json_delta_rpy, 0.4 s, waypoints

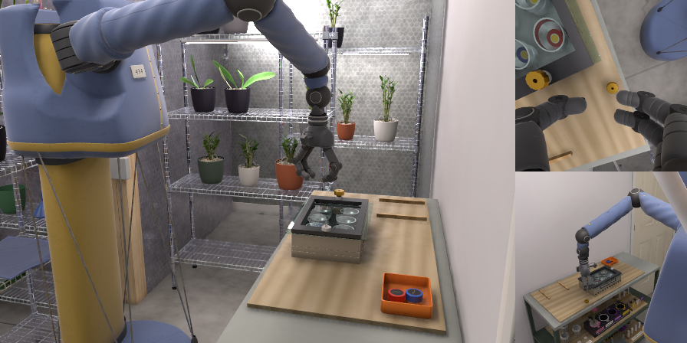R 729 -21 127, 1 -1 -100, -86 51 -1, 40, tips 0 -32 159, 15 30 160, -15 30 160. Base. Camera 870 -1510 551, -21 94 -26, 98 22 -1

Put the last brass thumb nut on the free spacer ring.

{"arm": {"position": {"x": -20.0, "y": 21.8, "z": -47.7}, "rotation": {"roll": 0.1, "pitch": 0.5, "yaw": 27.5}, "thumb": {"thumb_x": 0.0, "thumb_y": -0.6, "thumb_z": -0.9}, "index": {"index_x": 0.0, "index_y": 0.6, "index_z": 0.0}, "middle": {"middle_x": 0.0, "middle_y": 0.2, "middle_z": -0.2}}}
